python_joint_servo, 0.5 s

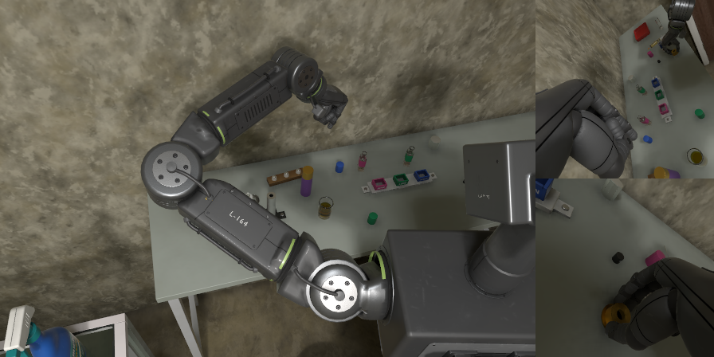R joints 80 61 -115 105 30 -47 88, 518 -306 896, 0 0 -100, 98 -19 0, 19, tips 14 24 104, 19 55 105, 5 55 105, -8 33 48, -18 33 44. L joints 132 62 -112 112 120 -61 -10, 459 185 1255, 0 0 -100, -54 84 0, 0, tips 17 -37 67, 14 -40 105, 5 -37 63, -8 -34 56, -18 -33 50. Torso joints 815. Base. Camera -223 310 1902, 63 1 -78, 2 -100 0
right.servo_j([1.390, 1.067, -2.012, 1.825, 0.518, -0.826, 1.533])
right.gripper.move(0.019)
right.move_thumb(0.014, 0.024, 0.104)
right.move_index(0.019, 0.055, 0.105)
right.move_middle(0.005, 0.055, 0.105)
right.move_ring(-0.008, 0.033, 0.048)
right.move_little(-0.018, 0.033, 0.044)
left.servo_j([2.307, 1.085, -1.946, 1.958, 2.090, -1.072, -0.183])
left.gripper.move(0.000)
left.move_thumb(0.017, -0.037, 0.067)
left.move_index(0.014, -0.040, 0.105)
left.move_middle(0.005, -0.037, 0.063)
left.move_ring(-0.008, -0.034, 0.056)
left.move_little(-0.018, -0.033, 0.050)
torso.move(0.815)
base.move(0.000, 0.000, 0.000)

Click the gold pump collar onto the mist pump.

right.gripper.move(0.004)
right.move_thumb(0.014, 0.038, 0.099)
right.move_index(0.018, 0.047, 0.102)
right.move_middle(0.005, 0.048, 0.102)
right.move_ring(-0.009, 0.034, 0.047)
right.move_little(-0.018, 0.034, 0.043)
left.move_index(0.014, -0.041, 0.106)
left.move_middle(0.005, -0.037, 0.064)
